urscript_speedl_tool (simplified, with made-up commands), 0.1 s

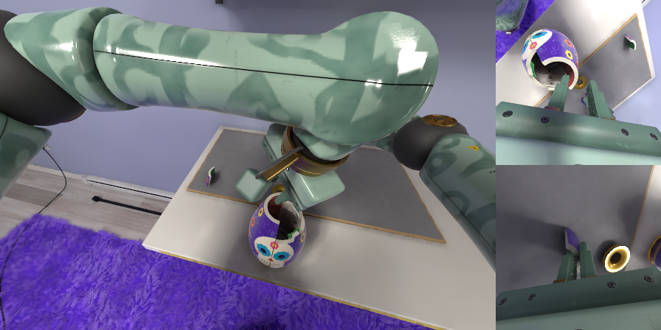R 158 428 409, 2 94 -34, 4 -34 -94, 7. L 52 248 194, -15 94 30, -39 -33 86, 30. Base. Camera 463, 0 70 72, 100 0 0

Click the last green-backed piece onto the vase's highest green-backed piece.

right: speedl(in_tool([0.012, 0.084, -0.115, 0.08, 0.12, -0.33]), a=5)
right: rq_move(255)
left: speedl(in_tool([0.045, 0.190, 0.064, -0.02, 0.20, -0.55]), a=5)
left: rq_move(185)
set_base([0.000, 0.000, 0.00])
